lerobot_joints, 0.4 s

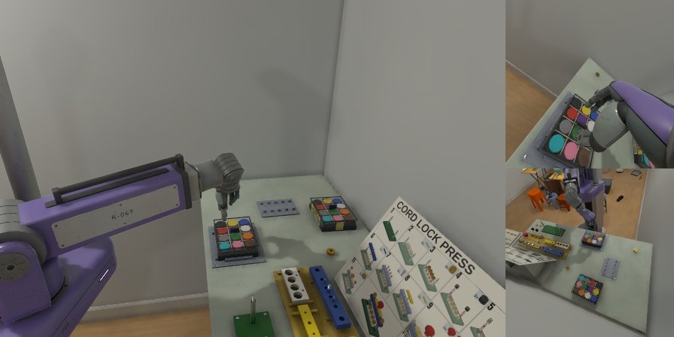R joints -42 93 12 32 -76 -67, 375 434 952, 3 -1 -100, -26 97 -1, 45, tips 15 18 122, 24 77 123, 6 78 123, -8 31 78, -18 32 70. Torso joints 632. Base. Camera 574 -462 1539, -11 90 -43, 99 13 1
{"j1.pos": -42.3, "j2.pos": 92.6, "j3.pos": 11.7, "j4.pos": 32.4, "j5.pos": -75.5, "j6.pos": -66.8, "grip.pos": 48, "thumb_x.pos": 15.1, "thumb_y.pos": 17.7, "thumb_z.pos": 122.1, "index_x.pos": 23.9, "index_y.pos": 77.2, "index_z.pos": 122.8, "middle_x.pos": 6.3, "middle_y.pos": 77.5, "middle_z.pos": 123.1, "ring_x.pos": -8.5, "ring_y.pos": 31.3, "ring_z.pos": 78.3, "little_x.pos": -17.9, "little_y.pos": 31.9, "little_z.pos": 70.3, "t1.pos": 632.0, "forward.pos": 0.0, "left.pos": 0.0, "turn_left.pos": 0.0}

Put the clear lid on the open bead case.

{"j1.pos": -42.1, "j2.pos": 93.3, "j3.pos": 8.0, "j4.pos": 32.4, "j5.pos": -76.5, "j6.pos": -66.4, "grip.pos": 49, "thumb_x.pos": 15.1, "thumb_y.pos": 17.8, "thumb_z.pos": 122.1, "index_x.pos": 23.9, "index_y.pos": 77.3, "index_z.pos": 122.8, "middle_x.pos": 6.3, "middle_y.pos": 77.6, "middle_z.pos": 123.1, "ring_x.pos": -8.2, "ring_y.pos": 31.4, "ring_z.pos": 77.1, "little_x.pos": -17.6, "little_y.pos": 32.0, "little_z.pos": 71.0, "t1.pos": 632.0, "forward.pos": 0.1, "left.pos": -0.1, "turn_left.pos": 0.0}
